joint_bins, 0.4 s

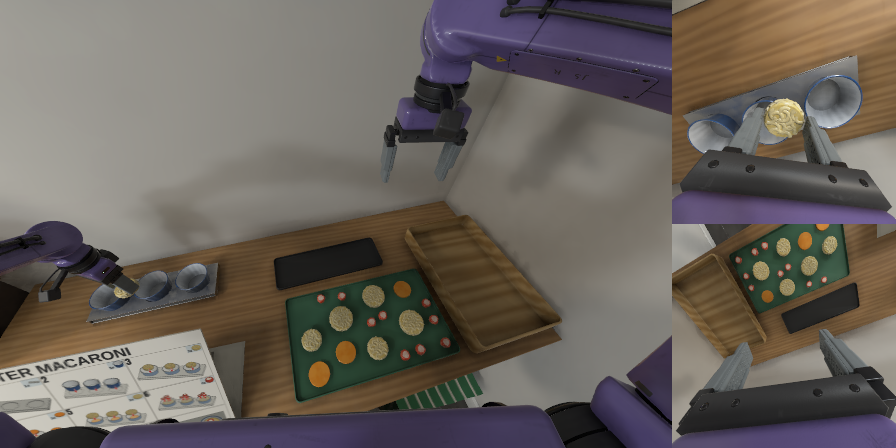R joints 152 31 51 92 -4 -111 79, 467 -160 1278, 0 0 -100, 0 100 0, 94. L joints 145 65 -4 80 -39 -66 -12, 436 596 932, 0 -1 -100, 30 95 -1, 57. Torso joints 819. Base. Head -2 49. Camera 128 -3 1531, 65 -3 -76, -4 -100 0

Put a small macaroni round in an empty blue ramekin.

128 128 128 128 129 127 128 255 69 129 166 68 159 115 87 138 127 128 128 128 128 128
